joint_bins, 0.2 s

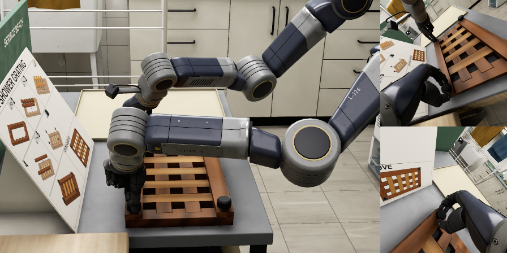R joints -3 49 -34 58 -13 -104 91, 601 -151 931, 0 0 -100, 38 -92 0, 25, tips 14 27 124, 24 67 125, 6 67 125, -10 42 57, -22 41 51. L joints 26 63 -58 44 85 -80 -77, 601 153 933, 0 0 -100, -10 99 0, 24, tips 16 -27 124, 24 -67 125, 6 -67 125, -10 -42 56, -22 -42 51. Torso joints 657. Base. Camera 580 1158 1545, -8 -91 -41, -100 8 2

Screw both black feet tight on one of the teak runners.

127 129 129 125 128 127 132 78 128 125 128 128 130 128 128 130 128 128 127 127 128 128 128 126 130 128 125 128 125 124 78 128 130 128 129 125 128 128 126 128 128 128 128 128 128 128 128 128 128 128
